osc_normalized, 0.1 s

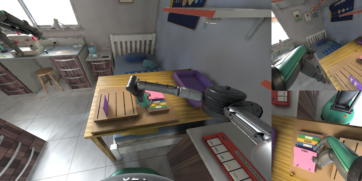R 504 -107 103, 70 -48 -53, -61 -2 -79, 20, tips 15 27 124, 24 62 125, 6 62 125, -10 42 59, -22 41 53. L 491 387 455, 25 -42 -87, -95 6 -30, 96, tips 15 12 123, 21 -106 124, 4 -106 125, -13 -107 122, -28 -104 102. Base. Head -2 41. Camera 104 -2 555, 73 -2 -69, -3 -100 0

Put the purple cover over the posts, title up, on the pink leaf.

[-0.016, 0.006, 0.000, 0.000, 0.000, 0.000, 0.53, 0.000, 0.011, 0.000, 0.000, -0.008, -0.005, 0.000, 0.000, 0.000, 0.000, 0.000, 0.000, 0.000, 0.000, 0.000, 0.000, 0.000, 0.000, 0.000, 0.000, 0.000, -1.00, 0.000, 0.000, 0.000, 0.000, 0.000, 0.000, 0.000, 0.000, 0.000, 0.000, 0.000, 0.000, 0.000, 0.000, 0.000, 0.000, 0.000, 0.000, 0.000, 0.000]
